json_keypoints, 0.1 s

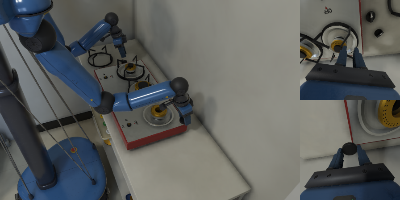R 608 -373 133, 25 -1 -97, 0 100 -1, 44. L 503 196 171, 23 -10 -97, 39 92 0, 22. Base. Camera 102 -1039 1007, 32 66 -68, 92 -40 4
{"right": {"points": [577.2, -372.6, 249.4, 607.8, -405.1, 133.6, 607.8, -341.5, 133.2]}, "left": {"points": [475.0, 207.9, 287.2, 511.3, 215.5, 171.2, 494.8, 176.6, 171.1]}, "base": [0.0, 0.0, 0.000]}

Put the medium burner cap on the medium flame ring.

{"right": {"points": [550.0, -333.2, 270.2, 580.1, -360.6, 154.1, 580.1, -306.5, 154.0]}, "left": {"points": [445.3, 247.8, 284.3, 476.6, 265.4, 167.9, 471.4, 223.5, 167.8]}, "base": [0.0, -0.1, 0.000]}
